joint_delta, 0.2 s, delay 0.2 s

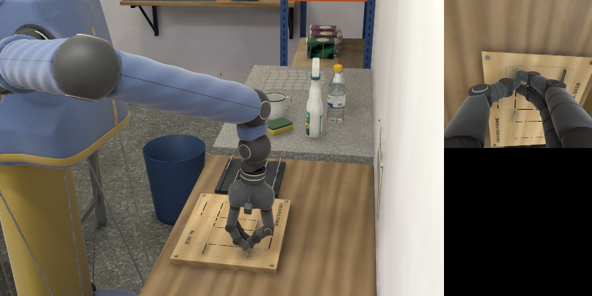R joints 110 37 -126 109 -65 11 -30, 705 -231 57, -7 -1 -100, -98 -16 7, 0, tips 0 -6 174, 15 5 176, -15 5 176. Torso joints 712. Base. Camera 1135 -1424 936, -34 83 -44, 93 36 -4

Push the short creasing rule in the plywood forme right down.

R493499499498503495500500t500519490i500484493m500485493 B500500500
